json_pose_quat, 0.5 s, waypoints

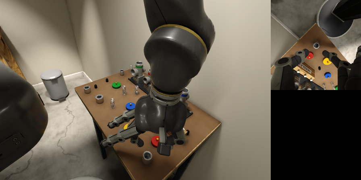R 320 -203 109, -1 4 -100, -46 89 4, 42, tips 0 -34 176, 30 124 157, 0 31 178, -30 124 157. Camera 118 -279 458, 65 45 -61, 58 -81 3
{"arm": {"position": [0.320, -0.203, 0.109], "rotation": [0.002, 0.237, -0.971, -0.021], "gripper": 0.042, "thumb": [0.000, -0.034, 0.176], "index": [0.030, 0.124, 0.157], "middle": [0.000, 0.031, 0.178], "ring": [-0.030, 0.124, 0.157]}}

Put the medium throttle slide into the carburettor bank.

{"arm": {"position": [0.343, -0.219, 0.084], "rotation": [-0.046, 0.153, -0.987, 0.019], "ring": [-0.030, 0.124, 0.158]}}
